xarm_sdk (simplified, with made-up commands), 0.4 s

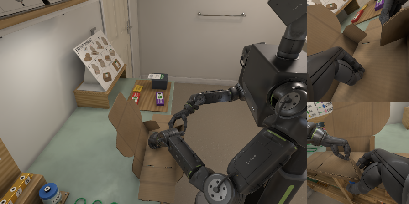R 383 -101 901, -2 79 -61, 100 2 0, 48, tips 12 9 104, 17 69 105, 3 70 105, -10 70 102, -23 72 92. L 476 -9 863, -3 -15 -99, -72 69 -9, 0, tips 12 -35 101, 19 -41 105, 3 -38 102, -10 -40 101, -23 -44 91. Base. Camera 405 683 1599, 11 -82 -56, -99 -13 -1
right.set_servo_cartesian([382.9, -100.7, 900.8, 179.8, -52.3, 91.5])
right.set_gripper_position(511)
right.move_thumb(12.4, 8.5, 104.1)
right.move_index(17.0, 69.3, 105.0)
right.move_middle(3.1, 69.9, 105.1)
right.move_ring(-10.3, 69.6, 101.7)
right.move_little(-22.8, 71.6, 92.1)
left.set_servo_cartesian([476.0, -8.9, 863.4, -175.0, -7.4, -134.7])
left.set_gripper_position(0)
left.move_thumb(11.9, -34.5, 101.5)
left.move_index(18.7, -40.9, 105.1)
left.move_middle(3.1, -38.0, 102.5)
left.move_ring(-10.2, -39.7, 100.8)
left.move_little(-22.6, -43.9, 91.3)
base.move(0.0, 0.0, 0.0)

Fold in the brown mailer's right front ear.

right.set_servo_cartesian([386.7, -93.7, 900.4, 180.0, -52.4, 91.3])
right.set_gripper_position(324)
right.move_thumb(12.5, 21.3, 104.1)
right.move_index(18.0, 69.3, 105.0)
right.move_middle(3.2, 57.2, 105.1)
right.move_ring(-10.3, 56.9, 101.7)
right.move_little(-22.7, 60.8, 92.2)
left.set_servo_cartesian([474.2, -6.8, 853.9, -175.6, -8.0, -134.5])
left.move_thumb(11.1, -34.7, 101.1)
left.move_index(17.8, -39.4, 104.4)
left.move_middle(2.8, -41.3, 105.5)
left.move_ring(-10.7, -42.5, 102.3)
left.move_little(-22.7, -44.4, 91.3)
base.move(0.0, -0.1, 0.0)
